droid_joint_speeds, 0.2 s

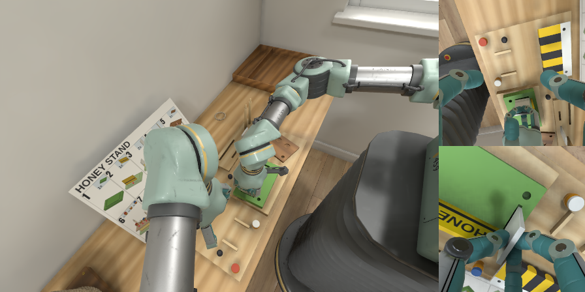R joints 81 -2 -92 88 -138 109 143, 451 96 117, 7 -4 -100, -3 100 -4, 2, tips 0 -11 147, 6 5 144, -5 5 145. L joints 104 52 -91 109 -119 119 34, 459 274 289, 0 0 -100, 96 29 0, 70, tips 0 43 147, 37 -21 147, -37 -21 147. Torso joints 364. Base. Camera 328 350 728, 39 -46 -80, -84 -54 -10

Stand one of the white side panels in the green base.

[-0.01, 0.00, 0.00, 0.01, 0.00, 0.00, 0.00, 0.98, 0.000, 0.000, 0.000, 0.000, 0.000, 0.000, 0.000, 0.000, 0.000, 0.00, 0.00, 0.00, 0.00, 0.00, 0.00, 0.00, 0.51, 0.000, 0.000, 0.000, 0.000, 0.000, 0.000, 0.000, 0.000, 0.000, 0.000, 0.000, 0.000, 0.00]
